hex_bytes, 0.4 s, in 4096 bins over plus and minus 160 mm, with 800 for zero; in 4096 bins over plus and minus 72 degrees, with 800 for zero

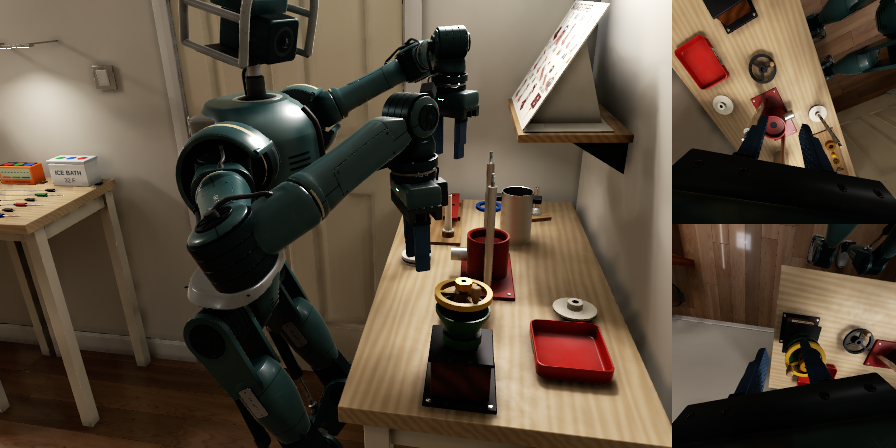R 101 358 721, 4 100 -4, -13 4 99, 44. L 213 296 1069, 1 100 -1, -62 1 78, 44. Base. Camera 633, -2 38 92, 100 6 0

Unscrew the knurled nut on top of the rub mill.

64A8BE82B7E9820D3298C65493F7A57FB80564199F800800800
